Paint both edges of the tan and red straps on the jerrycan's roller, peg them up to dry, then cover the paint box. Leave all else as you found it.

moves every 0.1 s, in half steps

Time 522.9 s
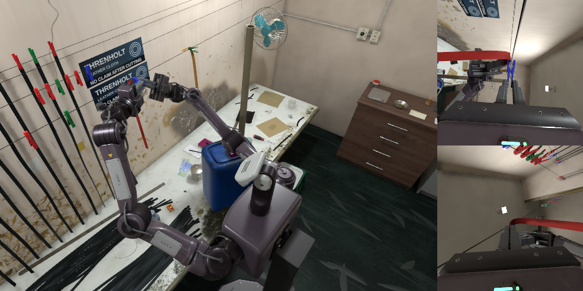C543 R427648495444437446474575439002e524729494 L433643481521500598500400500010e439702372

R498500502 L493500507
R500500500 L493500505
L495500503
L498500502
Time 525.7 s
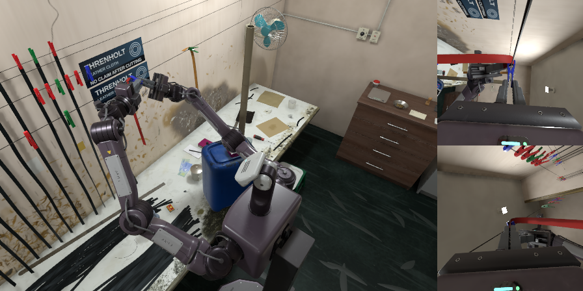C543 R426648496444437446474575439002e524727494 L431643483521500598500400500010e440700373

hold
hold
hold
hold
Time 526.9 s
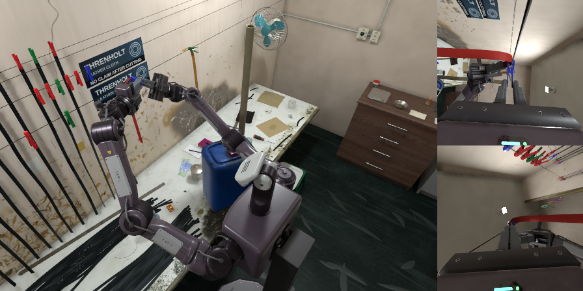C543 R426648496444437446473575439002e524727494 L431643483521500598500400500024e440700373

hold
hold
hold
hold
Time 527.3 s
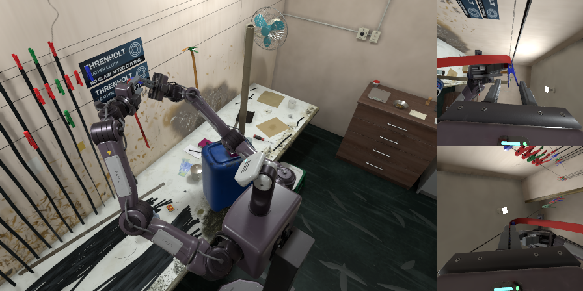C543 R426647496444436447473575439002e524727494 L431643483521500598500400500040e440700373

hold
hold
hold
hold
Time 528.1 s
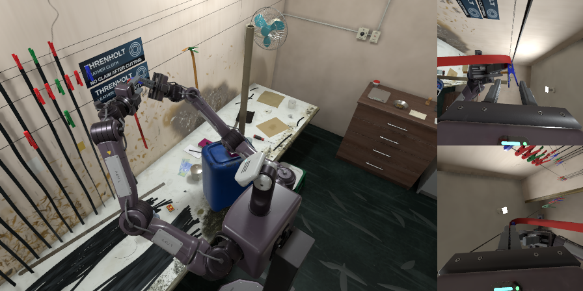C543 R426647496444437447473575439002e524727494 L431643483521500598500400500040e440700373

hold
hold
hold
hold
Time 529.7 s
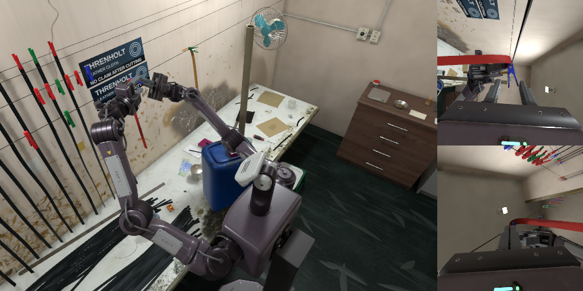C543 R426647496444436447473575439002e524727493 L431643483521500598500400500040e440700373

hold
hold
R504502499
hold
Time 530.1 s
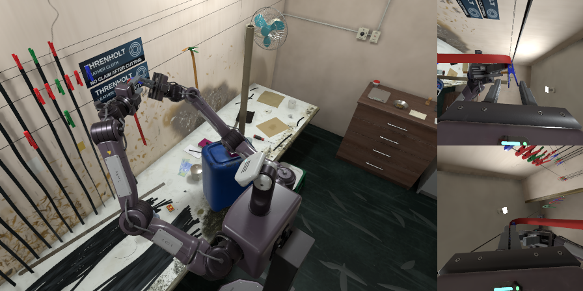C543 R426647496444436447473575439002e524727493 L431643483521500598500400500040e440700373

hold
hold
R505502497500500500520 L504502488
L504502476
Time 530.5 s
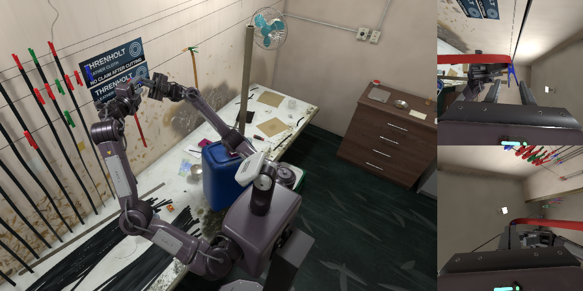C543 R426647496444436447473575439002e524727493 L431643482521500598500400500040e440701373

L499500465
L500500462
L503500466
R506498501 L504502474
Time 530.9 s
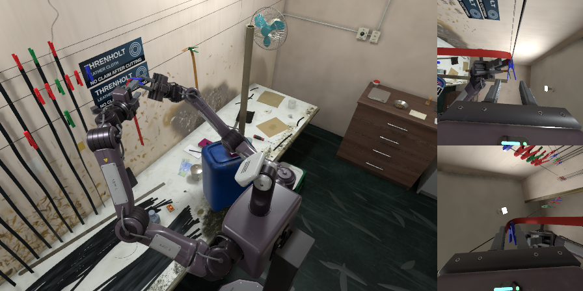C543 R426648496444437447473575439021e524728494 L430643475521500598500400500040e437703368

R511506506 L509504479
R519514511 L515508482
R522524515 L521510483
R526526516 L521510479
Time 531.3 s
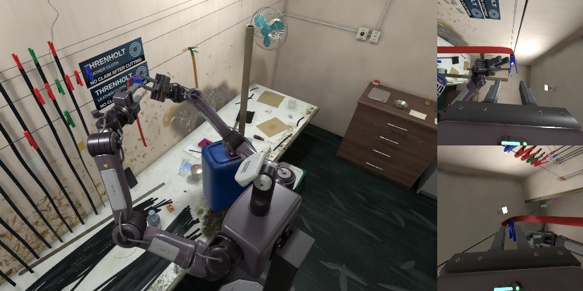C543 R428650498444437447473575439022e526731495 L432644471521500598500400500040e435706365

R534524501 L524512473
R543522484 L527514468
R557522474 L529516466
R567526470 L529514468
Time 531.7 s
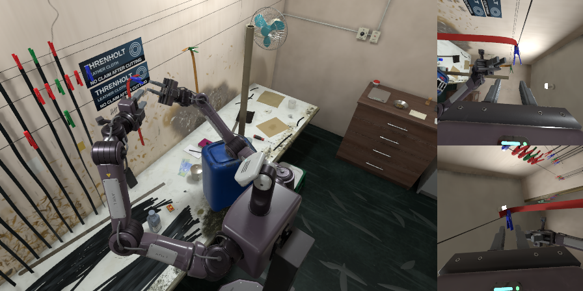C543 R437655496444437447473575439022e529745498 L437647465521500598500400500040e432711361

R572528466 L529514470
R570528468 L529514470
R559524472 L527514472
R544518478 L522512475
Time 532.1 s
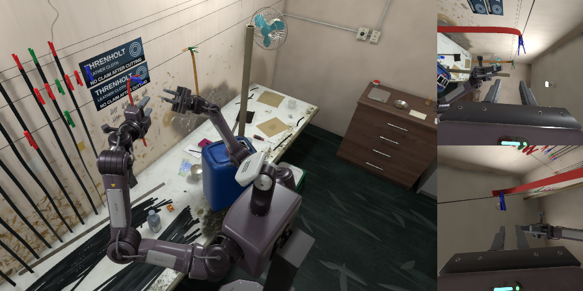C543 R451661490443437447473575439022e535760497 L443650459521500598500400500040e431716357

R524508485 L512506486
L505504495
R502502500
R502502500
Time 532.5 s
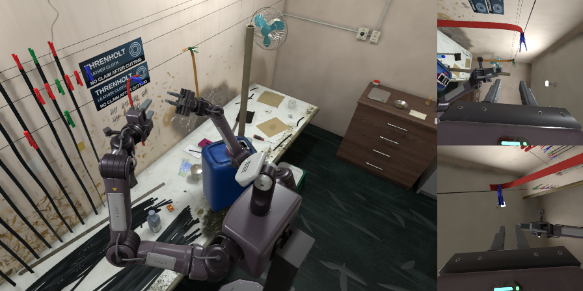C543 R454662489444436447473575439022e536763496 L444651457521500598500400500040e430717355

hold
hold
hold
L504500499
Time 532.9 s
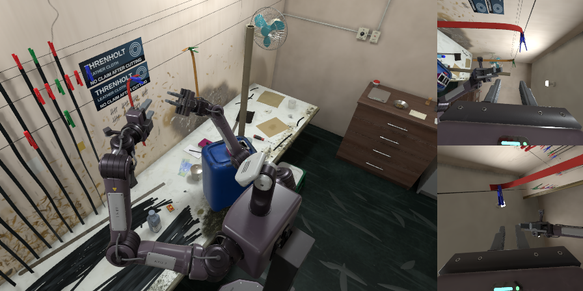C543 R454662489444436447473575439022e536763496 L444651457521500598500400500040e430717355

hold
L502500498
hold
hold
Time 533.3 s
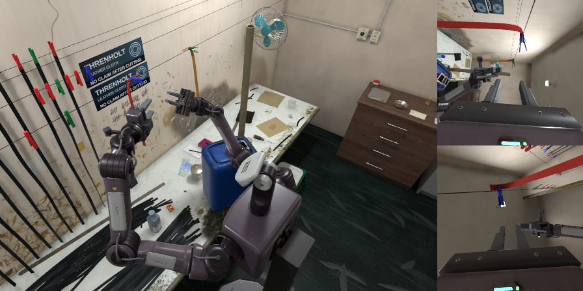C543 R454662489444436447473575439022e536763496 L444650457521500598500400500040e430717356

R537508494508494503524
R574516489517488505500
R602520495523490508500
R615520505527494510500
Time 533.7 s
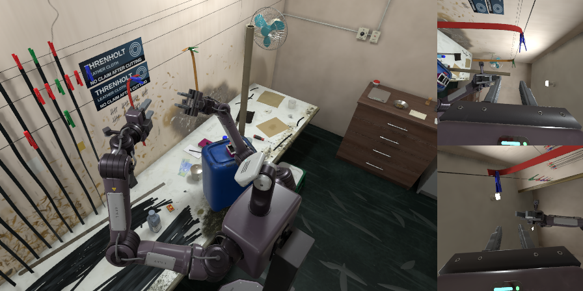C543 R467665488449441437474580446043e544764500 L444650457521500598500400500040e430717356

R613520517531500509500e570488535
R609520529533506509500e577478536
R605520542533512509500
R601520552531518509500
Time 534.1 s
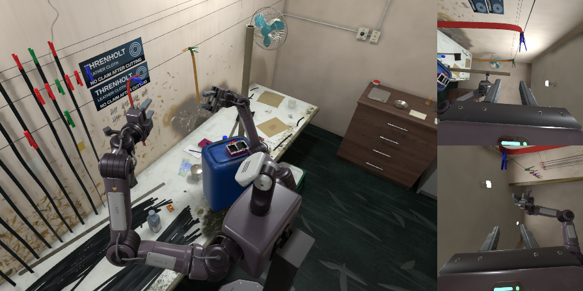C543 R491669494449454427467589468046e561761507 L444650457521500598500400500040e430717356

R596518559531522509500
R587518564531526507500
R581518569530530504500
R576520574528532502500
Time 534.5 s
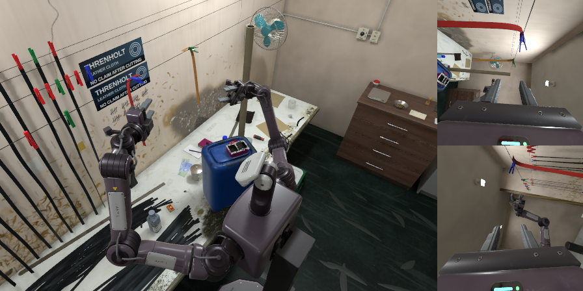C543 R511673509436468430459591496046e587751510 L445650457521500598500400500040e430717356

R575522578528534500500
R575524582526536500500
R570526583527538498500
R568528585527538496500
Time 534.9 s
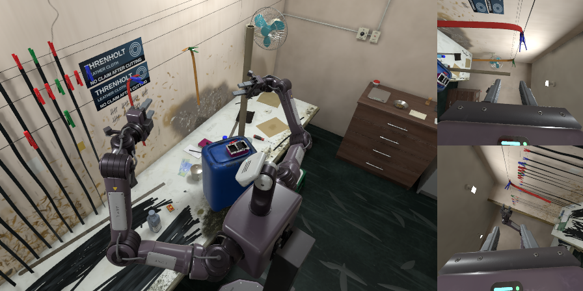C543 R527678528419482444462589526046e611737503 L445650457521500598500400500040e430717356

R570530585525538494500
R570534585526540492500
R568538585526540490500
R566540587524538489500
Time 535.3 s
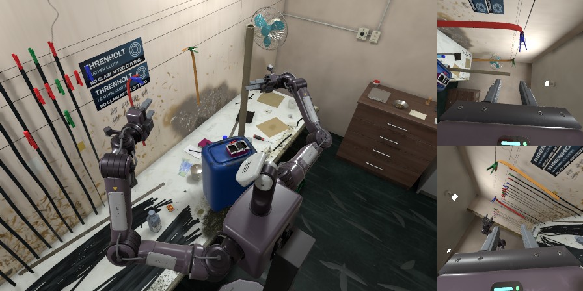C543 R543685548405496469479583552046e626724492 L445650457521500598500400500040e430717356

R566544585524536487500
R568548583524536485500
R571554580523536483500
R571558576523534481500
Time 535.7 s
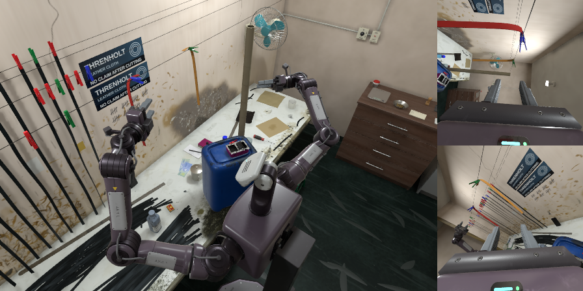C543 R558696567401510496505572569046e629716486 L444650457521500598500400500040e430717356

R573562568523530479500
R571566563523526479500
R572572559523524479500
R575578554524522477500
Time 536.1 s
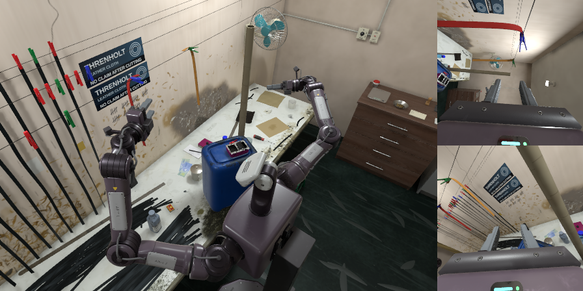C543 R575711582405524520530556577046e630712483 L444650457521500598500400500040e430717356

R576582544522516475500
R574584535522512475500
R571588527522510477500
R570590519522506477500
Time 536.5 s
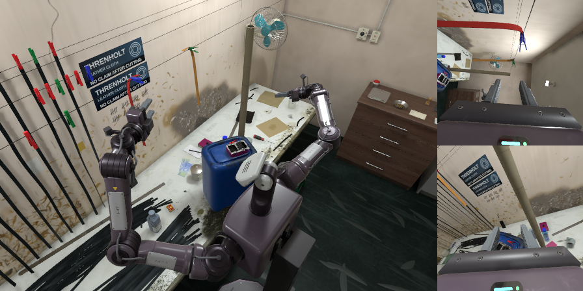C543 R591730591413536534547535581046e631713483 L445650457521500598500400500040e430717356

R569592510522500475500
R566596504522496475500
R563596497519492479500
R562592491519490481500
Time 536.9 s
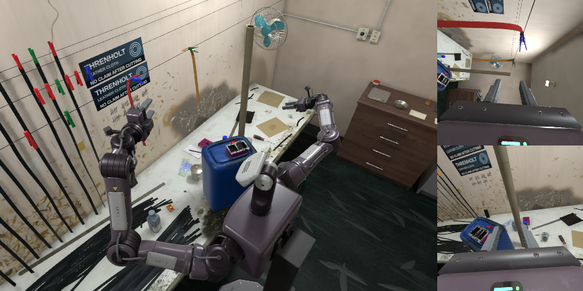C543 R606751593419545539549513586046e631718484 L445650457521500598500400500040e430717356

R550578487517490482500
R538560488512492486500
R520534491
R505510495500498498500
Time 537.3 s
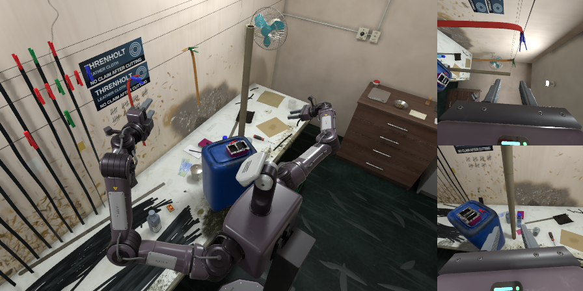C543 R615764591422549539544500590046e632722485 L445650457521500598500400500040e430717356

hold
hold
hold
hold
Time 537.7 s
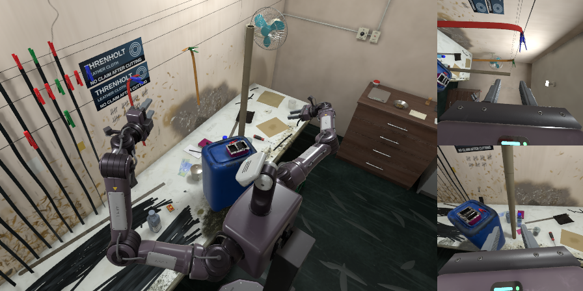C543 R615764591422549538544500590046e632722485 L444650457521500598500400500040e430717356

R499498496
hold
R499498496
hold
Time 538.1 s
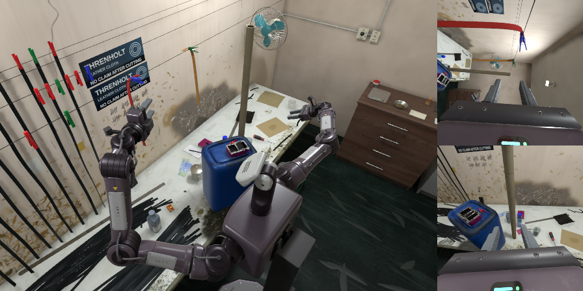C543 R614764591422549538544500590046e632722485 L445650457521500598500400500040e430717356

hold
hold
B500498501
B499494502
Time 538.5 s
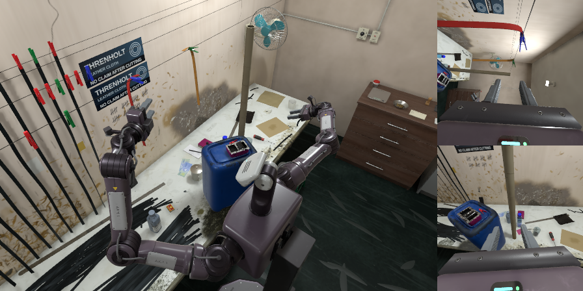C543 R614763591422549538544500590046e632722485 L445650457521500598500400500040e431717356

B498487505
B498479508
B498472511
B497466513
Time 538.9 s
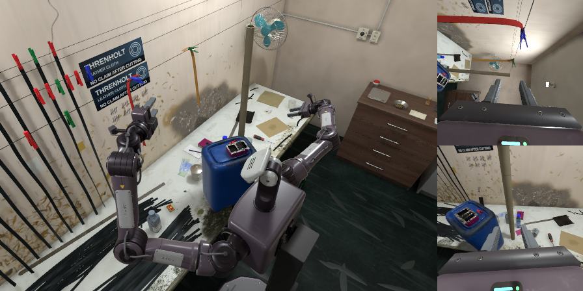C543 R615763598421549536542500591046e635722493 L449650460519500598500400500040e437717359

B496461515
B496456516
B495452518
R502502498 B495449519
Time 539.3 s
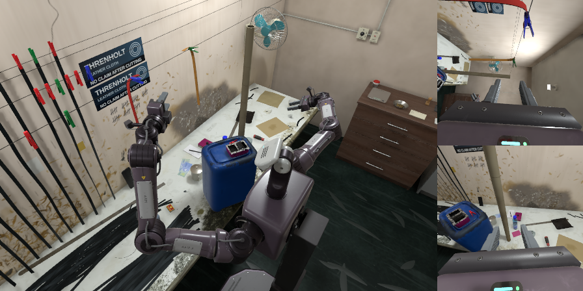C543 R618763615419549532537500593046e643722511 L458650469514500599500400500040e452717367

B495448520
B496446521
B495446521
B495447520
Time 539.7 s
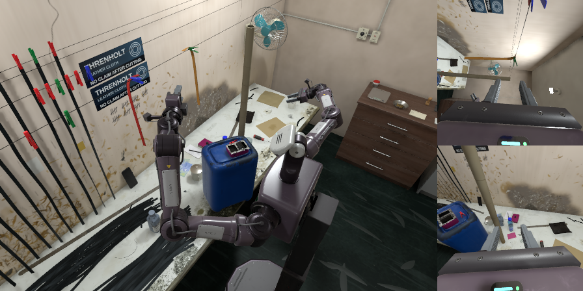C543 R619764637417549527531500595046e651722534 L470650481508500600500400500040e470717378

B495448520
B496450519
B496453518
B496458516
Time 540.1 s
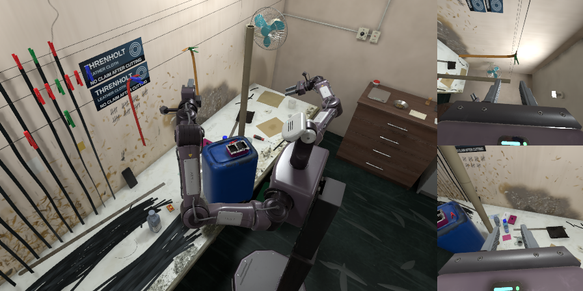C543 R620764657416549522525500597046e658722556 L480650492502500600500400500040e486717390

B496463514
B497469512
B498475510
B498481507
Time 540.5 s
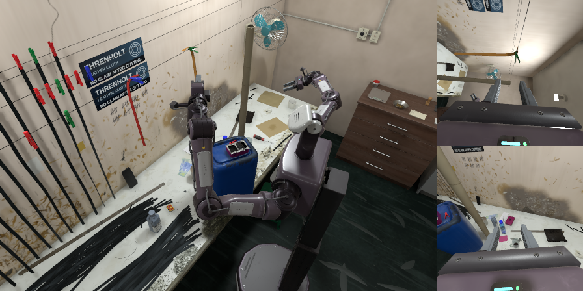C543 R619764670415549519522501598046e661722570 L486650500498500600500400500040e496717397

B498488505
B499494503
B500495507
B501488517
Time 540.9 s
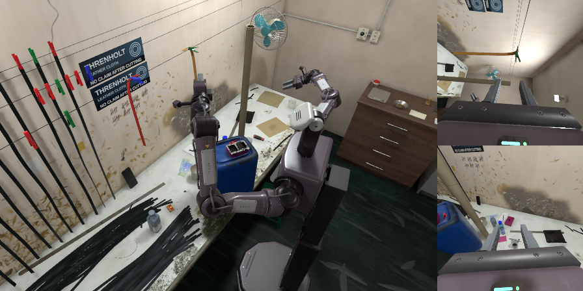C543 R618763673415549517520500598046e662722574 L487650500496500600500400500040e499717399

B502478532
B503468544
B503461554
B504455562
